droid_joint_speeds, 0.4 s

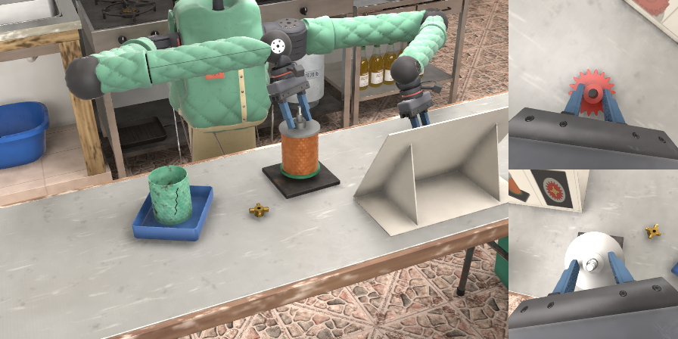R joints 105 24 -87 113 -95 81 60, 682 121 185, 35 21 -91, 51 -86 0, 54. L joints 82 92 -80 131 -112 83 71, 584 547 28, 36 22 -91, 51 -86 0, 33. Torso joints 456. Camera 2121 -262 919, -85 15 -51, 20 98 -5

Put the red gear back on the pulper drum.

[0.07, -0.01, 0.08, -0.06, 0.12, 0.07, -0.06, 0.36, 0.08, -0.03, 0.13, 0.00, 0.15, 0.15, -0.08, 0.79, 0.000]
